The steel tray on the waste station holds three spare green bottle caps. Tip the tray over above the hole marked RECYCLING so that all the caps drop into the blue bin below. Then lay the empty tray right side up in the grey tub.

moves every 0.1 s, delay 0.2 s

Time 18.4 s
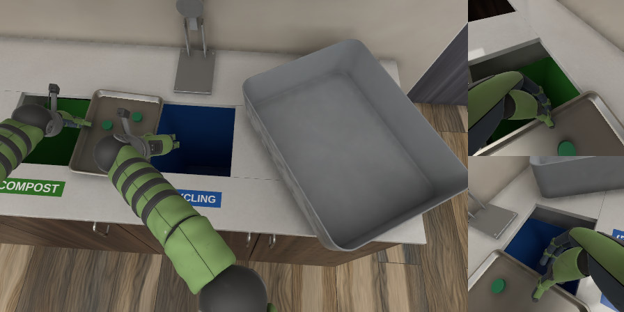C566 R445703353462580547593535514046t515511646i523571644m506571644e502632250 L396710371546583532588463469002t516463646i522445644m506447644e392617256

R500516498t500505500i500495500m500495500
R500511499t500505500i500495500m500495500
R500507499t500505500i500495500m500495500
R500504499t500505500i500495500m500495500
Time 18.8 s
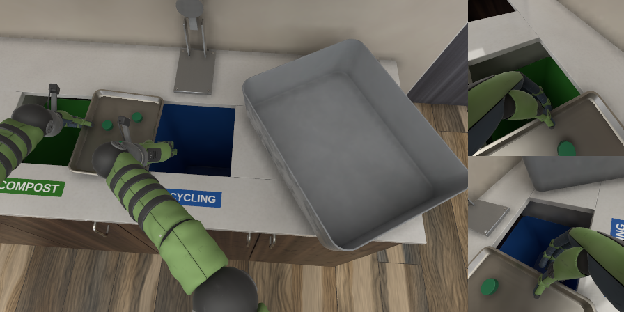C566 R444709352465580549593535509033t515517647i523565644m506565644e500638250 L396710371546583532588463469002t516462646i522445644m506447644e392617256

R500501499t500505500i500495500m500495500
R500501500t500505500i500495500m500495500
R500501500t500505500i500495500m500495500
R499501500t500505500i500499500m500495500
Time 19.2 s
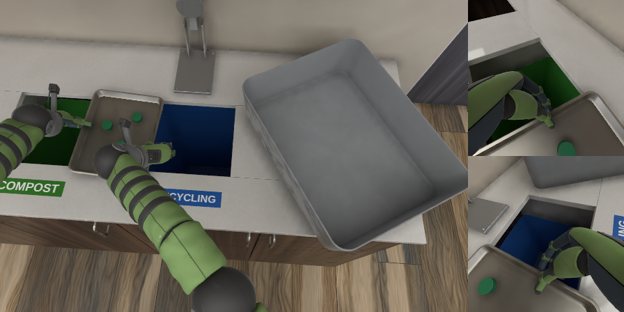C566 R444712353465580549593535509021t515523647i523558644m506558644e499641250 L396710371546583532588463469002t516462646i522445644m506447644e392617256

Rt500505500m500495500
Rt500499500m500495500
R500499499m500495500
Rm500495500 L501497499
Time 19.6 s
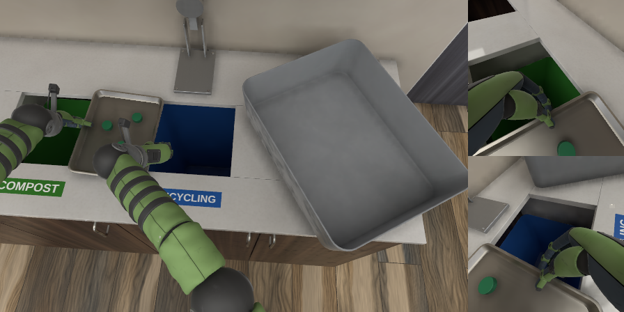C566 R443712353465580549593535509012t515528647i523556644m506552644e499643250 L396710371546583532588463469002t516462646i522444644m506447644e392617256

R501495498t500506500i499495498m500498499 L501494499
R500491498t501519499i498488495m500495496 L500490498
R500482498t502531496i497482492m499491494 L500482498
R500473497t502532496i497482492m499490494 L500474497501499500500
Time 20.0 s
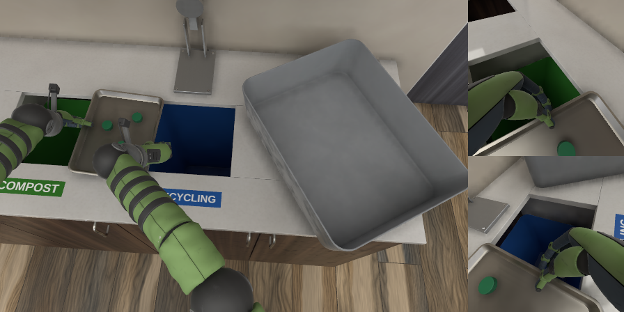C566 R443712353465580549593535509011t515527647i523556644m506549645e499644250 L396710371546583532588463469002t515462646i522445644m506447644e392617256

R501463496t501531495i497480491m499487494e499484495 L499466496t499471493i498517492m499515493
R502457494 L499460495500499500500
R502455493m499486493 L499457494500499500500
R502454492 L499456492500499500500t501471494i498516493
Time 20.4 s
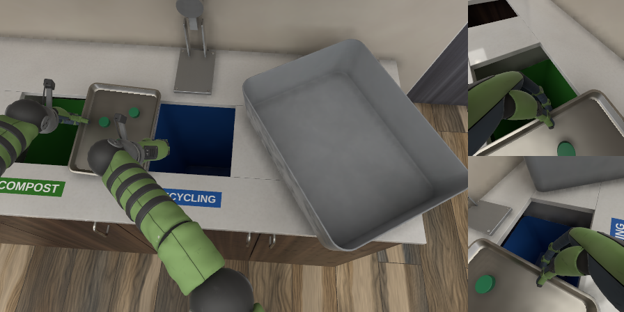C566 R443706353465580549593535509003t515534647i522553643m506550644e499640249 L395704371546583532588463470001t514462646i523445644m506447644e392613254

R502457491 L498459491500499500500
R502461490 L498463491500499500500
R502468491 L498471492
R502477493 L499480494
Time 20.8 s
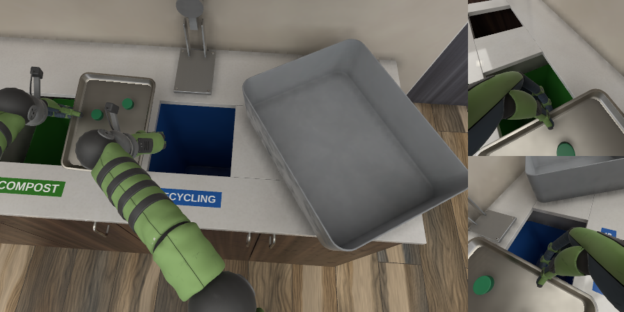C566 R443692351465580549593535509002t515533647i523552643m505550644e499632247 L395691369546582533588463471002t513463646i524446643m506447644e392607249

L499488496t503471494i497515493
R503493497i496483493 L499493497500500501500
R503496498
hold
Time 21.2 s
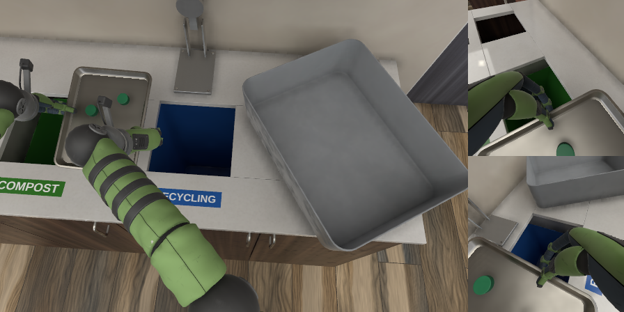C566 R442684349465580549593535509002t515533647i523551643m505550644e500628246 L395684367546582533588462472002t513463646i524446643m506448644e392604247

hold
L499499499
R504498499 L500499499t504470495m499515492
R510496500500501500500 L506499502501501499500
R518494503500501498500 L515498505501501498500
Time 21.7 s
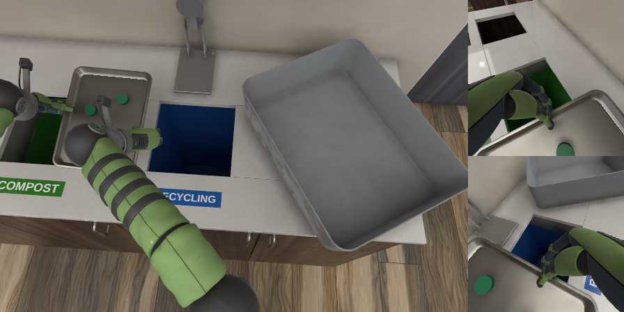C566 R442684349465580549593535509002t514533647i521551644m505549644e500627246 L395683367545583533589463472002t513463645i524446643m506448644e392603247

R532490506501503496500 L530499511502503495500
R545487509503504493500 L544499515503504493500
R555485510504504491500e519472499 L555500518506504491500e512510515
R561483511506504489500 L562499520508504489500e514509516
